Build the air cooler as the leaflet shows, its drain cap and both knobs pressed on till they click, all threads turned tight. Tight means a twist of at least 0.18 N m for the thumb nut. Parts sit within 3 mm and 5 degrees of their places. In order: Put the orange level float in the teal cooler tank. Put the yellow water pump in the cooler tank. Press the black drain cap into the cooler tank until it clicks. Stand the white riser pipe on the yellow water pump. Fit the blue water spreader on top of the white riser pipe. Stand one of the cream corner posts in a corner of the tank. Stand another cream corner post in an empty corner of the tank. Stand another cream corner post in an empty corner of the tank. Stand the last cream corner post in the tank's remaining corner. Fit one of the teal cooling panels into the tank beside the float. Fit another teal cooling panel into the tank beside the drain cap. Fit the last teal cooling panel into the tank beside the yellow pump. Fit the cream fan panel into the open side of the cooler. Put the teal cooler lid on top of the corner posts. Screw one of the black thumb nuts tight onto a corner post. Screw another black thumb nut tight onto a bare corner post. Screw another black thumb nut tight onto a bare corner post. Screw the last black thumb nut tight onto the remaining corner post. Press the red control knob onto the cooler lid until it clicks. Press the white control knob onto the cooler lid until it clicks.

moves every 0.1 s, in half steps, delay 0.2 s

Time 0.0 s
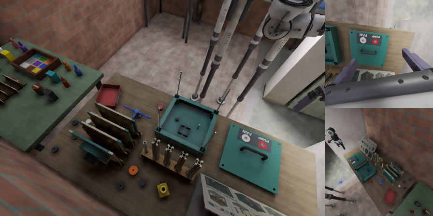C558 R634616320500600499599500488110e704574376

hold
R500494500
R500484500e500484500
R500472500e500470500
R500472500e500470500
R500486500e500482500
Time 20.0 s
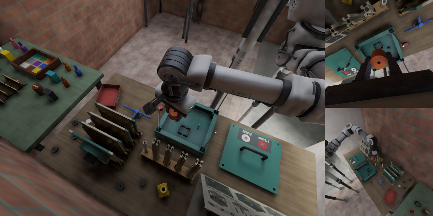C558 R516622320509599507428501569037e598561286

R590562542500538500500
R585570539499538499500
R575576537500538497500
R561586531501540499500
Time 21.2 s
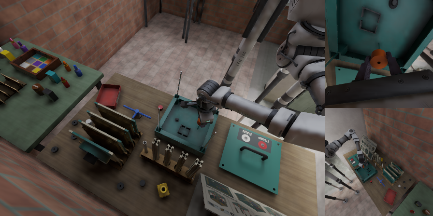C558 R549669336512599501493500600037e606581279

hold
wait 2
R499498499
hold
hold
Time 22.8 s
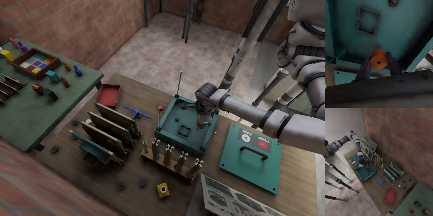C558 R549672336513599500494501600037e604583279

R500512500
R500512500
R500512500
R500510500e503512497
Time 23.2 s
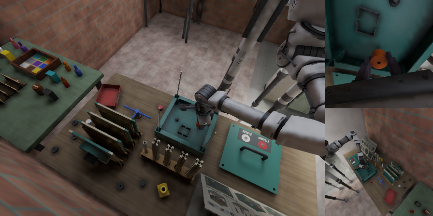C558 R549675336513599500494501600037e604584279

hold
hold
hold
R500512500
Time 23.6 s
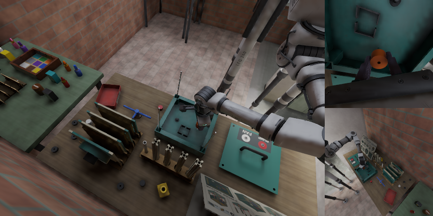C558 R549676336513599500494501600037e604586279

R500526500
R499536501
R499538501
R500530500
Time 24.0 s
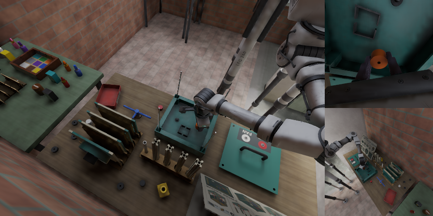C558 R549681336513599500494501600037e603589279

R500522500500500500513
hold
hold
hold
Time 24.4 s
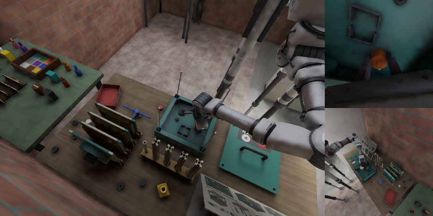C558 R549686336513599500494501600045e602592279

R500500500
hold
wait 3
R500480500
R500456500
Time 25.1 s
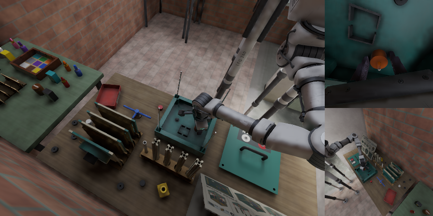C558 R549686336513599500494501600050e602592279

R500426500
R500404500
R500390500
R500386497
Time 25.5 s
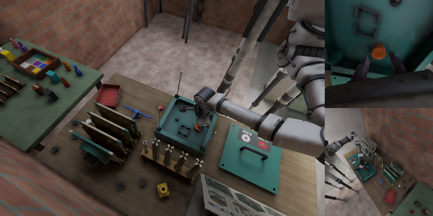C558 R549672336513599500494501600050e604583279

R497386494
R493388487
R483394472500500500500e529456506
R469402455500500503512
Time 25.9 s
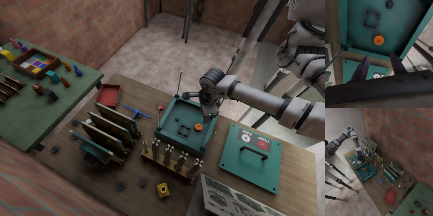C558 R548645335513599500494501600050e610569280

R456422434
R447442418501498504500
R440462408501498504500
R439474404500498506500
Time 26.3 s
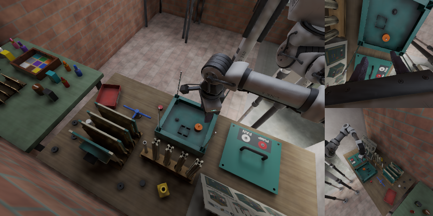C558 R541631323510599500494501600062e615564281

R436484404
R435486402498500504500
R435488402498500507500
R436488401498498507500
